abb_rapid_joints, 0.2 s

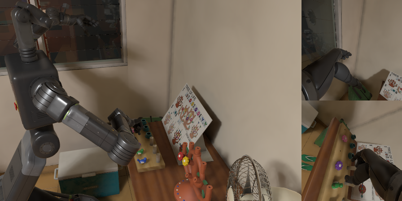R joints 49 45 -85 118 12 -60 28, 421 -128 96, 35 -29 -89, 64 77 -1, 35, tips 15 13 124, 15 81 125, 6 44 74, -10 40 66, -21 39 60. L joints 29 87 18 136 68 -79 95, 384 335 576, 65 -39 -66, -70 -64 -31, 96, tips 15 12 123, 21 -106 124, 4 -106 125, -13 -107 122, -28 -104 102. Torso joints 367. Base. Camera -118 -1155 971, 45 75 -49, 86 -51 1
T_ROB_R: MoveAbsJ [49.4,45.4,-84.7,117.8,12.5,-60.0,27.9], vmax, fine, tool0;
T_ROB_R: g_MoveTo 34.5;
T_ROB_R: Set_thumb [14.8,12.8,123.8];
T_ROB_R: Set_index [15.1,81.1,125.1];
T_ROB_R: Set_middle [6.2,43.6,74.3];
T_ROB_R: Set_ring [-9.7,40.1,65.8];
T_ROB_R: Set_little [-21.0,38.7,59.8];
T_ROB_L: MoveAbsJ [29.4,86.6,18.3,136.0,68.2,-79.4,95.4], vmax, fine, tool0;
T_ROB_L: g_MoveTo 96.0;
T_ROB_L: Set_thumb [15.0,12.0,123.1];
T_ROB_L: Set_index [21.1,-105.6,124.2];
T_ROB_L: Set_middle [3.9,-106.2,125.3];
T_ROB_L: Set_ring [-12.6,-106.9,121.5];
T_ROB_L: Set_little [-28.1,-104.4,102.2];
Set_torso [366.9];
Set_base [0.0,0.0,0.0];

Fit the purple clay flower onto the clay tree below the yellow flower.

T_ROB_R: MoveAbsJ [48.1,42.9,-86.4,114.3,9.4,-58.5,29.8], vmax, fine, tool0;
T_ROB_R: g_MoveTo 34.9;
T_ROB_R: Set_thumb [14.9,12.8,123.9];
T_ROB_R: Set_index [15.1,81.3,125.1];
T_ROB_R: Set_middle [6.3,43.7,74.3];
T_ROB_R: Set_ring [-9.8,40.0,65.4];
T_ROB_R: Set_little [-20.7,38.6,59.8];
T_ROB_L: MoveAbsJ [29.4,86.7,18.3,136.0,68.3,-79.3,95.4], vmax, fine, tool0;
Set_base [0.0,0.1,0.0];
